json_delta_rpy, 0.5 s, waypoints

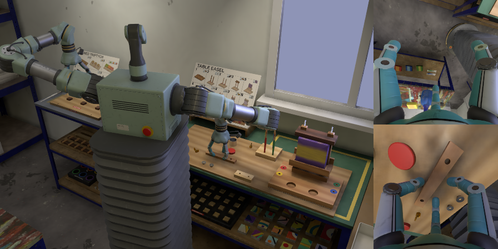R 391 -234 42, 0 0 -100, -97 24 0, 52, tips 0 -34 146, 30 17 147, -29 17 147. L 243 460 440, 0 0 -100, 48 -88 0, 142, tips 0 82 147, 71 -41 147, -71 -41 147. Base. Camera -1136 -600 1131, 81 29 -50, 32 -95 -3

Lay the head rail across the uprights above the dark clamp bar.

{"right": {"position": {"x": -0.1, "y": -0.1, "z": -14.5}, "rotation": {"roll": 0.0, "pitch": -0.1, "yaw": 0.0}, "thumb": {"thumb_x": 0.0, "thumb_y": -0.1, "thumb_z": 0.0}, "index": {"index_x": 0.6, "index_y": 0.3, "index_z": 0.3}, "middle": {"middle_x": -0.3, "middle_y": 0.1, "middle_z": 0.1}}, "left": {"position": {"x": -0.1, "y": 0.0, "z": 0.0}}}
